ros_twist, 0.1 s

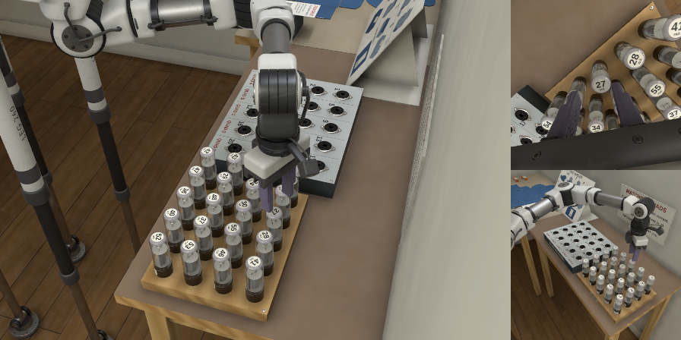R 717 -229 147, 2 0 -100, -47 -88 0, 42. Base. Camera 879 -885 861, -21 69 -69, 96 28 -1

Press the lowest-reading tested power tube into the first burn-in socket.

twist: {linear: {x: -0.011, y: -0.019, z: -0.090}, angular: {x: 0.00, y: 0.00, z: 0.00}}
gripper: {position: 0.042}
cmd_vel: {linear: {x: 0.000, y: 0.000}, angular: {z: 0.00}}
